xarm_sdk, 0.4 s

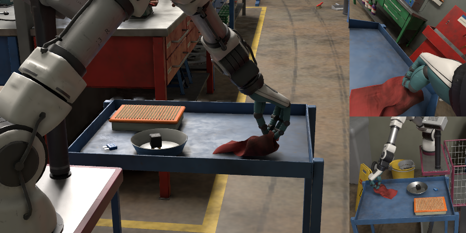R 701 466 57, 0 0 -100, 92 39 0, 0, tips 17 34 123, 20 43 123, 7 45 125, -12 47 122. Camera 727 -925 576, -18 93 -32, 98 18 -3
arm.set_servo_cartesian([701.0, 466.1, 57.2, 179.9, 0.0, 113.2])
arm.set_gripper_position(0)
arm.move_thumb(16.9, 34.0, 123.2)
arm.move_index(20.3, 42.8, 122.9)
arm.move_middle(7.2, 45.5, 124.7)
arm.move_ring(-12.2, 47.4, 122.0)

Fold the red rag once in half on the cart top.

arm.set_servo_cartesian([700.7, 470.4, 60.4, 177.9, -1.3, 114.3])
arm.move_thumb(18.5, 58.4, 113.5)
arm.move_index(18.3, 30.5, 117.2)
arm.move_middle(5.1, 39.1, 121.1)
arm.move_ring(-12.2, 48.1, 121.8)
